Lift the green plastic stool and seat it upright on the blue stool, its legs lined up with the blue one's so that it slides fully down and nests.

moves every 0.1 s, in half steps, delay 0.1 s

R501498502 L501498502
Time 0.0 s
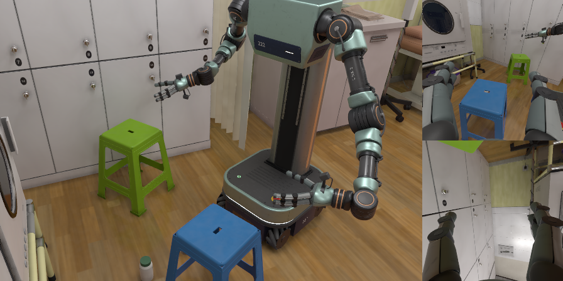C532 R439680640405529487514499401126t500425646i512574647m488574647e531639715 L559683472410507543543503590126t500575645i512426647m488426647e631646517

R497506503505500496500
R491518505511500491500
R484534509519498486500
R478548511527496479500
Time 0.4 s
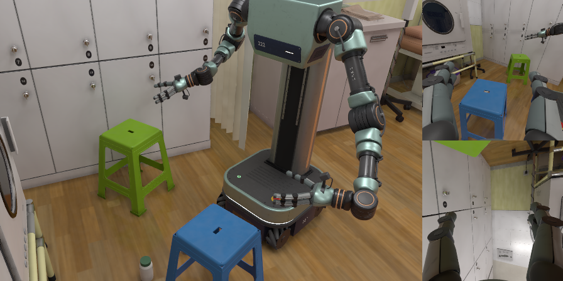C532 R437685641407536489514506401126t500425646i512574647m488574647e528639714 L559683472410507543543503590126t500575645i512426647m488426647e631646517

R472560514536494471500
R466572516542492463500
R463578516544488459500
R462582517544484456500
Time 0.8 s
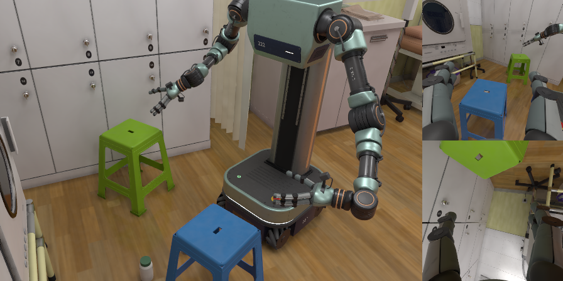C532 R431698644418557497523528407126t500425646i512574647m488574647e521641711 L559683472410507543543503590126t500575645i512426647m488426647e631646517

R463578516540482457500
R463576516537480457500
R465574515533478455500
R466568513529478457500
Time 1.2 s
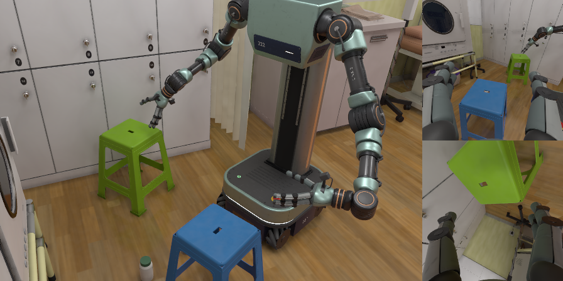C532 R423717647439579507547543423126t500425646i512574647m488574647e511647702 L559683472410507543543503590126t500575645i512426647m488426647e631646517

R469562511524476461500
R473560508521476463500
R480550507516480467500
R484538503512484474500
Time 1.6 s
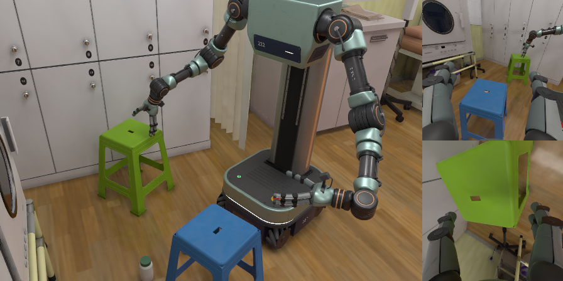C532 R417732649465592515573537442126t500425646i512574647m488574647e500653684 L559683472410507543543503590126t500575645i512426647m488426647e631646517

R491526502506488482500
R494516502504492489500
R498508501503496495500
R500504500502498496500
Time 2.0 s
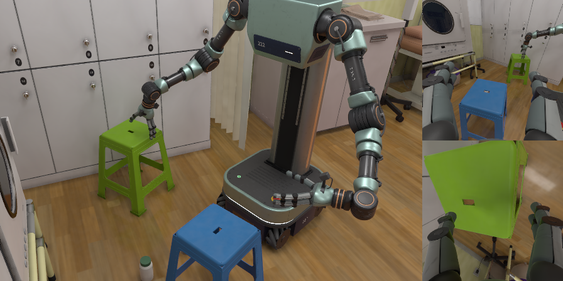C532 R415737650473595516580531449126t500425646i512574647m488574647e496654677 L559683472410507543543503590126t500575645i512426647m488426647e631646517

R500502503
hold
hold
R500498500
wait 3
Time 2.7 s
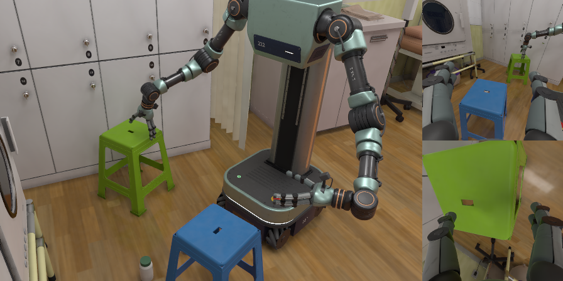C532 R415737650474595517580531449126t500425646i512574647m488574647e495654676 L559683472410507543543503590126t500575645i512426647m488426647e631646517

hold
hold
R501496502
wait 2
R501500502t500501500i500499500m500499500
R500514503t500505500i500495500m500495500
R500528506
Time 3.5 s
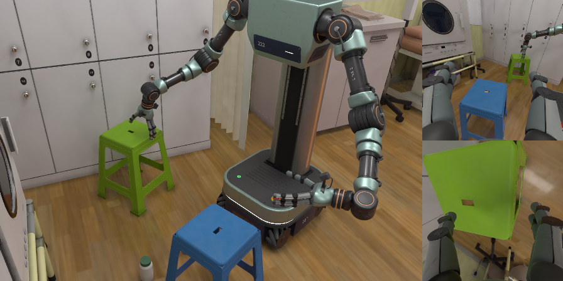C532 R415737650474595517580531449126t500426646i512573647m488573647e495654676 L559683472410507543543503590126t500575645i512426647m488426647e631646517

R498538507t500504500i500496500m500496500
R497544508t500501500i500501500m500501500
R497542505t500507502i500494501m500494501
R497536505t500502500i500498500m500498500
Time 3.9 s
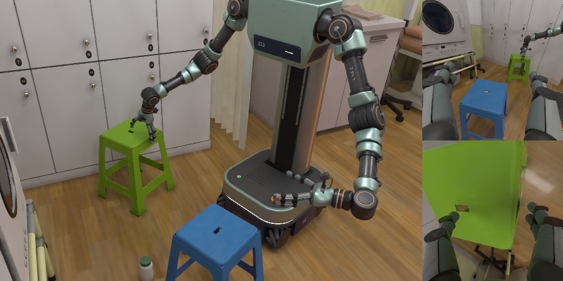C532 R414747651474595517580531449121t500431646i512569647m488569647e494655670 L559683472410507543543503590126t500575645i512426647m488426647e631646517

R497530503t500506501i500495501m500495501
R498524501t500514502i500489502m500489502
R498516501t500501500i500499500m500499500
R501514502t500496498i500504498m500504498
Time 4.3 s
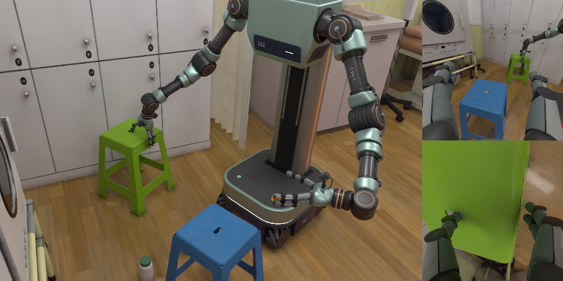C532 R413752652474595517580531449105t500438647i512560649m488560649e492654665 L559683472410507543543503590126t500575645i512426647m488426647e631646517

R503512503t500493498i500507498m500507498
R500508503t500495499
Rt500497499
hold
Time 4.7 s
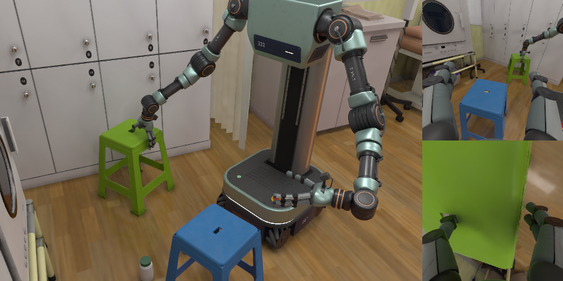C532 R413755652474595517580531449119t500430645i512566647m488566647e491654663 L559683472410507543543503590126t500575645i512426647m488426647e631646517

hold
Rt500501500
Rt500503501i500496500m500496500
R501500502500498500500t500504501i500493500m500493500
R500500500t500513503i500494501m500494501
R500500500t500526504i500486503m500486503
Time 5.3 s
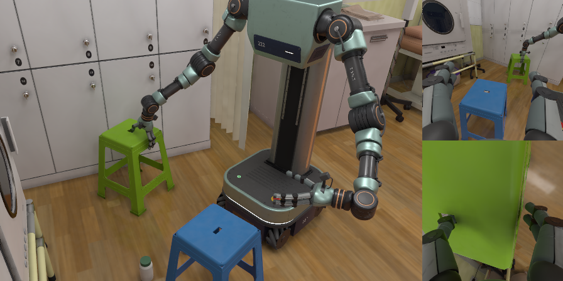C532 R413755652473595517581531450113t500431645i512561647m488561647e491654664 L559683472410507543543503590126t500575645i512426647m488426647e631646517

R500502500t500538502i500477503m500477503
Rt500537500i500474502m500474502
R500504503t500536498i500470500m500471500
Ri500469500m500469500
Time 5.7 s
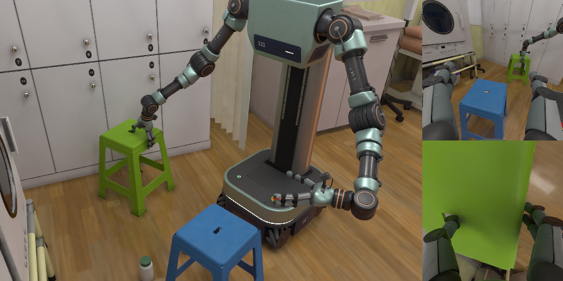C532 R413754652474595516581531450102t500441647i512560648m488560648e490654663 L559683472410507543543503590126t500575645i512426647m488426647e631646517

hold
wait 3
R503504500t500517501i500484502m500484502
R504504499t500500501i500500501m500500501
R507502499t500499500i500502500m500502500
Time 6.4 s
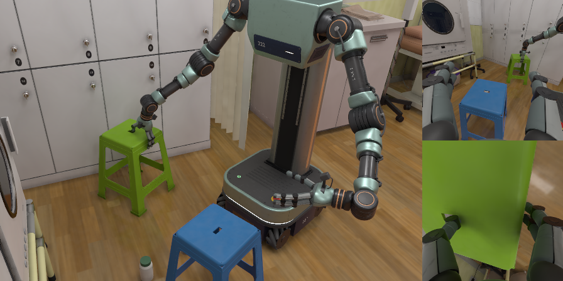C532 R413754652475595516581530450102t500441646i512560648m488560648e490654663 L559683472410507543543503590126t500575645i512426647m488426647e631646517

R509500498
R506500498t500501500
R504500499
hold
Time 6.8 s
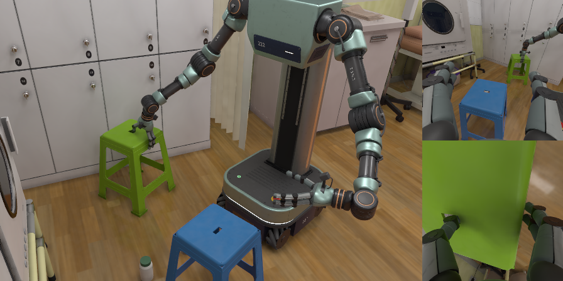C532 R414755652474595516581531450107t500439646i512563648m488562648e491654664 L559683472410507543543503590126t500575645i512426647m488426647e631646517

R502498499t500501501
hold
Rt500502501
Rt500499500i500499499m500499499
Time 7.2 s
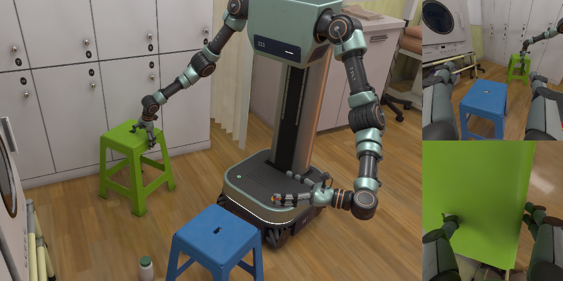C532 R414754651474595517581531450107t500439646i512562647m488562648e492655664 L559683472410507543543503590126t500575645i512426647m488426647e631646517

R500498503t500499499i500498499m500498499
R498498504i500497499
R495498504i500496500m500496500
Rt500499500i500501500m500495500
R497498503t500501500i500499500m500499500
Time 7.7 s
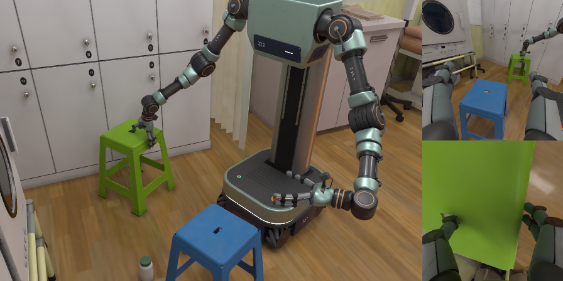C532 R414755652474595516581531450106t500437645i512561646m488560647e491654664 L559683472410507543543503590126t500575645i512426647m488426647e631646517

R497498503t500516502i500488502m500490502
Rt500531501i500476502m500479502
R498498501t500540498i500468501m500469501
Ri500468500
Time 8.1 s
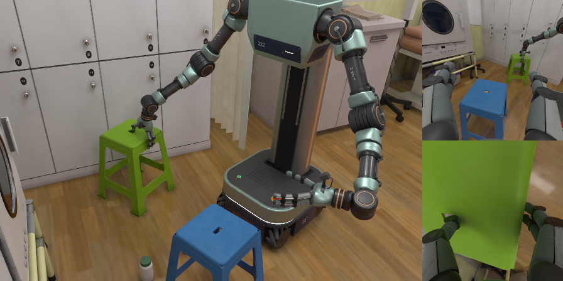C532 R413754652474595516581530450101t500442646i512560647m488560647e490654663 L559683472410507543543503590126t500575645i512426647m488426647e631646517

Ri500467500m500467500
Rt500535498
Rt500533498i500467500m500468500
Rt500532498i500469500m500469500
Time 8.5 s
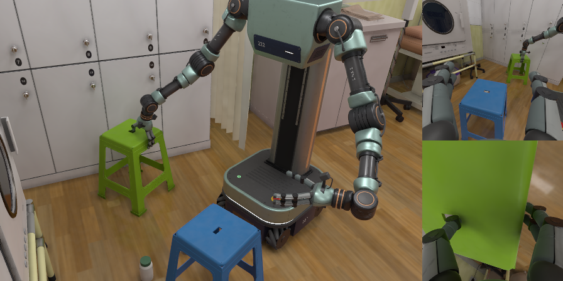C532 R413754652475595516581530449101t500443646i512560647m488560647e490654663 L559683472410507543543503590126t500575645i512426647m488426647e631646517

Rt500531499i500470501m500471501
Rt500529500i500471501m500472501
R501494502t500528500i500472501m500473501 L500494500
R501486502t500527500i500473501e503490497 L500484500e497488500
R498476501e500476494 L501476502e497476500
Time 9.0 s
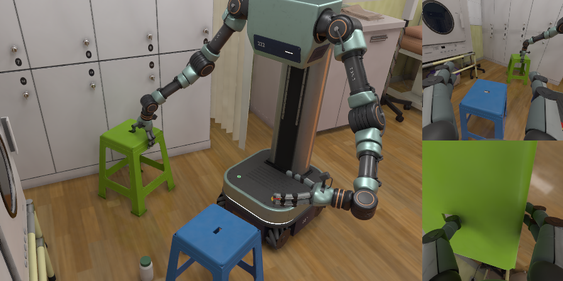C532 R413754652475596516581530449101t500443646i512561647m488560647e490654664 L559683472410507543543503590126t500575645i512426647m488426647e631646517

R498464501m500474501e499468496 L503468503e497468500
R500454500e504464502 L503460503e497462500
R500448500e505462506 L503454500e500458500
R500442500e508462512 L501448502e506458500
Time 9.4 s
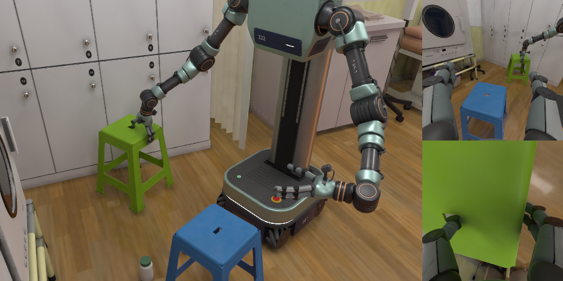C532 R413745652474595516581530450099t500444646i512560647m488560647e491645664 L559674472410507543543503590126t500575645i512426647m488426647e632637517

R501448502t500525500i500475501e505462506 L501452502e503460500
R500450500501500504500e503460503 L501454502e500458500
R500454500e502458499 L501458502e497458500
R500454500e499458496 L501458502e496458498
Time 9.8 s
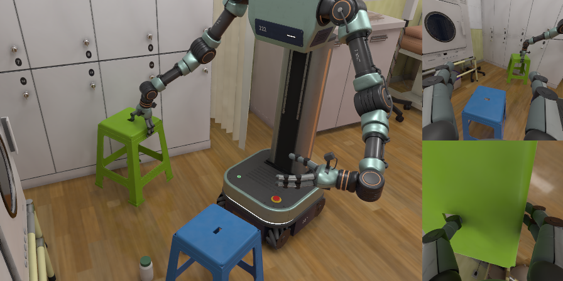C532 R413736652474595516581531450099t500443646i512560647m488560647e491639666 L559665472410507543543503590126t500575645i512426647m488426647e633630517

R501456502e497458497 L501458502e496458498
R501454502501500502500e499458498 L501454502e497458500
R500450500e500458500 L503454500e499456498
R500454500e499460498 L503458500e496458498
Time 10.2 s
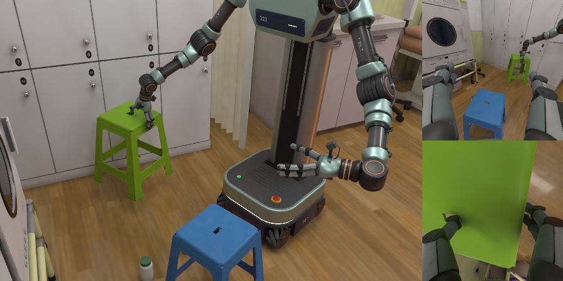C532 R413727652474595516581531450099t500443646i512560647m488560647e491629665 L559655472410507543543503590126t500575645i512426647m488426647e633620517

R503454500e500460500 L501458502e497460500
R503452500e501458502 L501454502e500458500
R501454502e499458498 L503456503e497458500
R501454502e499458498 L503456500e496458498
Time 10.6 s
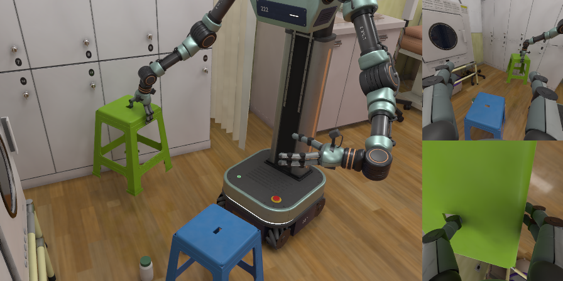C532 R413716652474595516581531450099t500443646i512560647m488560647e491617665 L559645472410507543543503590126t500575645i512426647m488426647e633609517

R500454500e500460500 L501458502e496458498
R500454500e500460500 L501456502e499460498
R500452500e500458500 L501456502e499458498
R503454500e500460500 L503458500e496458498
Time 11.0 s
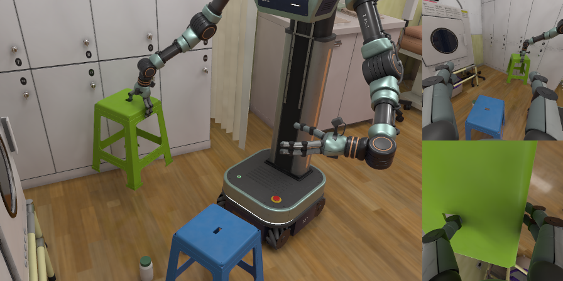C532 R413708652474595516581531450099t500443646i512560647m488560647e491610665 L559637472410507543543503590126t500575645i512426647m488426647e633602517

R503456500e500460497 L501460502e496460498
R501456502e500458497 L501456502e497458500
R501454502e500458500 L501456502e499458498
R500452500e500458500 L504456502e499458498
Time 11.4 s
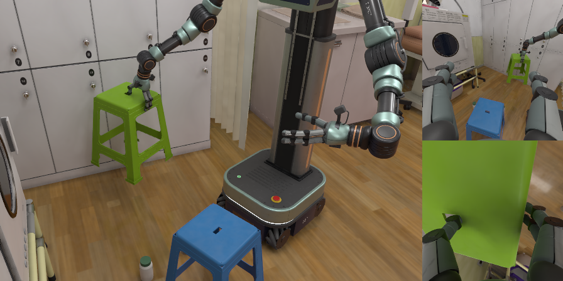C532 R413698652474595516581531450099t500443646i512560647m488560647e491599665 L559627472410507543543503590126t500575645i512426647m488426647e633591517

R501452502e499458498 L504456502e497458500
R503456500e499458496 L503460500e493458498
R503462500e496456490 L501464502e489458496
R502472499t500524500m500476501e494462487 L501472502e487464498
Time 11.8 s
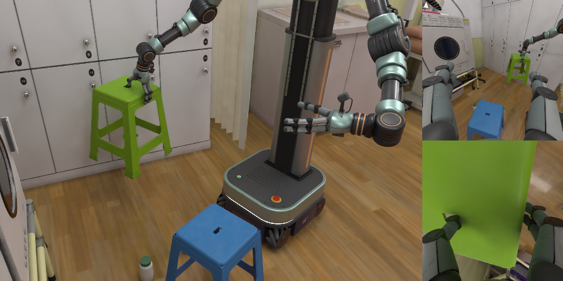C532 R413689652474595516581531450099t500443646i512560647m488560647e491589665 L559618472410507543543503590126t500575645i512426647m488426647e632581517

R500480500e495476491 L501482502e493478498
R501488502 L501490502
hold
hold
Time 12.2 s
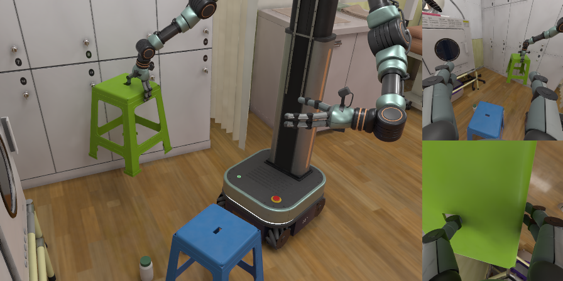C532 R413687652474595516581531450099t500443646i512560647m488560647e490586663 L559616472410507543543503590126t500575645i512426647m488426647e631578517

hold
L503496500
R502494499t500523500
R503490495501504502500i500476501
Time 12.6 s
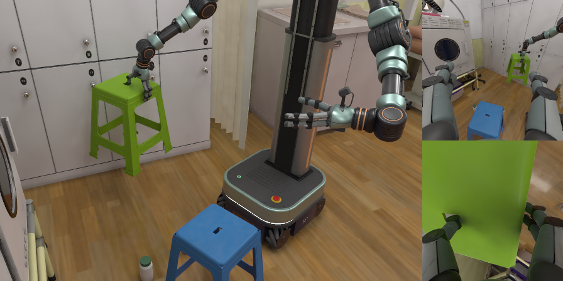C532 R413687652474595516581531450099t500443646i512560647m488560647e491587664 L559616472410507543543503590126t500575645i512426647m488426647e631578517

R505486488501510502500t500522500m500477501
R509482479501516502500i500477501
R511476470500522503500
R513470463500528503500
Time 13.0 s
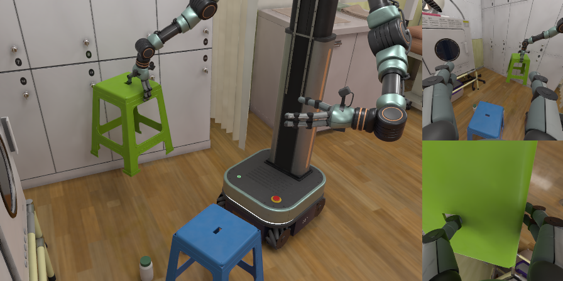C532 R414684648476595519574531440099t500443646i512560647m488560647e492587662 L559616472410507543543503590126t500575645i512426647m488426647e631578517

R513466457501532502500
R513460448501538502500 L497498505500500497500
R515454442501546502500 L491500508503500492500
R514450437501552502500 L482504513507500483500
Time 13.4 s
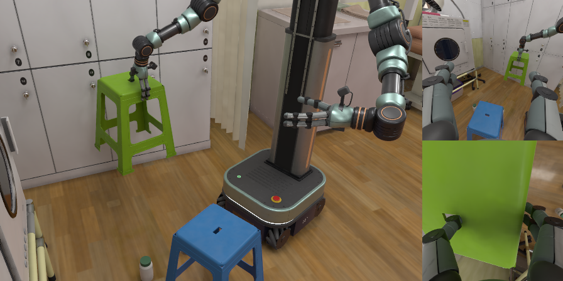C532 R417677637482595525554531422099t500443646i512560647m488560647e492588657 L558616473410509543543501590126t500575645i512426647m488426647e632579518

R514446434501556502500 L473508518509500477500
R513444436501558502500 L463508522512500471500
R514442437501560502500 L454508527514498464500
R514444446503558500500 L451508529513496463500
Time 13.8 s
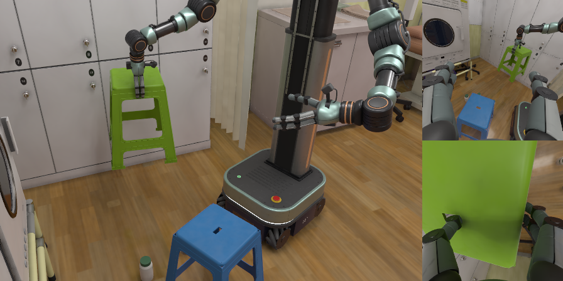C532 R421666623494595530515531406099t500443646i512560647m488560647e489586646 L550619477414524544541483590126t500575645i512426647m488426647e633581520

R512442447500560500500 L448508529513494460500
R512444450500560500500 L447508530513492460500
R512448450501560502500 L447508530513490460500
R513454448503558500500 L447508528511488461500
